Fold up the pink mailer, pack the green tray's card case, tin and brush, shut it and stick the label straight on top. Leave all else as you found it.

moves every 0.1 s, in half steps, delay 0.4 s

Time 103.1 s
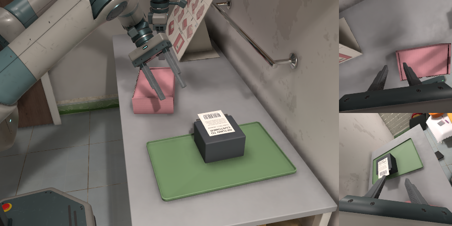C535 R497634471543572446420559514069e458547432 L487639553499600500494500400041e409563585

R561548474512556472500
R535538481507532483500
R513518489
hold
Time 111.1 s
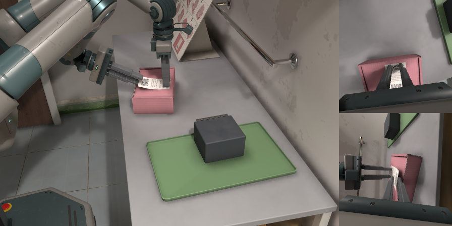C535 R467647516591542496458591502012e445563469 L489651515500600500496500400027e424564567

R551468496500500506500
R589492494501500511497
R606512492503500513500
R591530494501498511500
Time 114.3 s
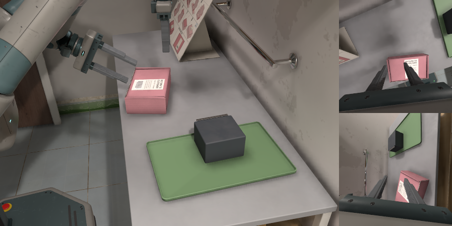C535 R462627494587550496450587502060e443538446 L490625537500600499496499400060e414555574

R494500478 L481510486
R486498440 L454530464
R483498427 L427550442500502500495
R487498442 L412560430500504500500e482498520
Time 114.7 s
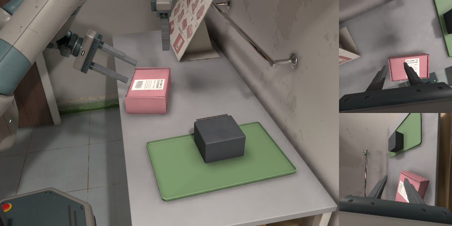C535 R462627494587550496450587502060e443538446 L490624538500600500496500400060e413555575

L407564426500504500490e486496515
L404566427500504500500e492498508
L411568433499504502490e498504506
R499498498 L425568442e508512502
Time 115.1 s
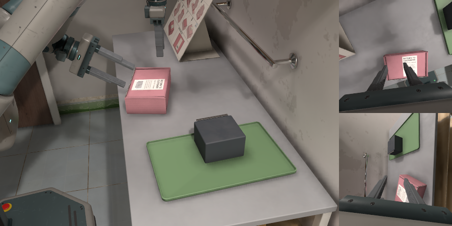C535 R460627486587550496450587502060e444537443 L483629532500600500495500400055e411555577

L447568458498502501491e515518500
L470566475
L486552490
L495532496
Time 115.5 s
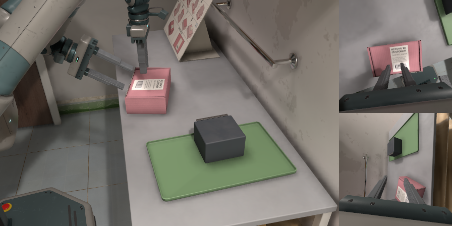C535 R460627484587550496450587502060e444536442 L469639522501600501493501400036e409554579

L500488500
L501440504
L509402526
L519386557e458468517
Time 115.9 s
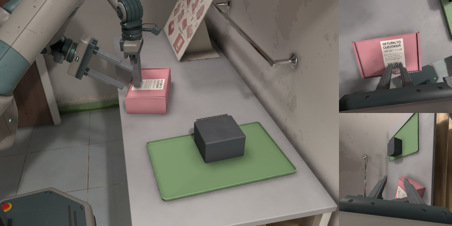C535 R460627484587550496450587502060e444536442 L463651517500600500492500400027e411557579

L530388585500500500533e454474524
L535394603
L531414590
L520446555
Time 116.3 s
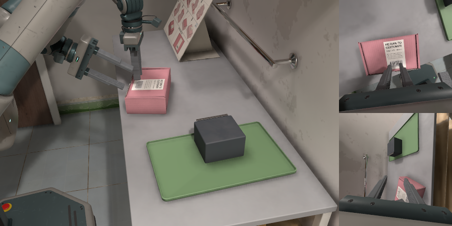C535 R460627484587550496450587502060e444536442 L464642519500600499492499400027e409555580

hold
hold
L500496500
hold
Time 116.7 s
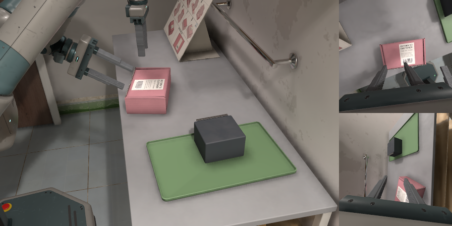C535 R460627484587550496450587502060e444536442 L469626535500600499492499400060e401551584

L498498499
hold
hold
hold
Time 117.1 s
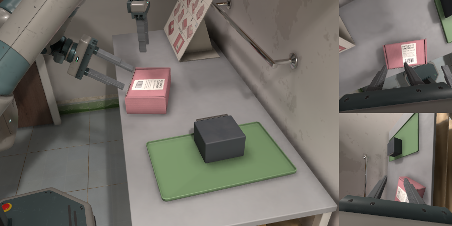C535 R460627484587550496450587502060e444536442 L470624536500600499492499400060e400551585

hold
hold
hold
hold
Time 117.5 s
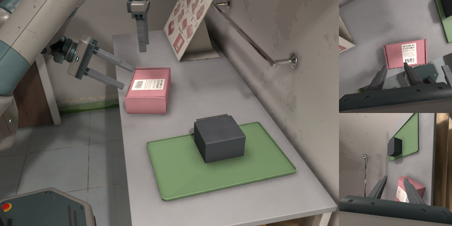C535 R460627484587550496450587502060e444536442 L470624536500600499492499400060e400551585

hold
hold
hold
hold
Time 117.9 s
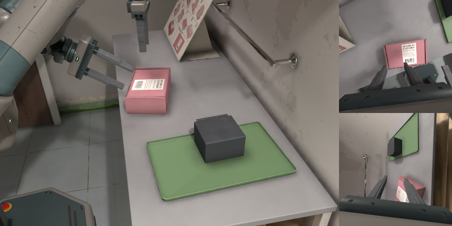C535 R460627484587550496450587502060e444536442 L470624536500600499492499400060e400551585

done
